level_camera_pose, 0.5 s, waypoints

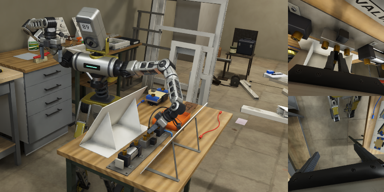R -512 494 1745, 0 100 0, 94 0 -33, 110. L 92 775 1461, -62 77 18, -28 -1 -96, 14. Base. Camera 865, 3 37 93, 100 -7 0
R372624686500600500594500467110 L523694615438577518472499404014 B500500500

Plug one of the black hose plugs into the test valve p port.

L523694615438577518472499404029
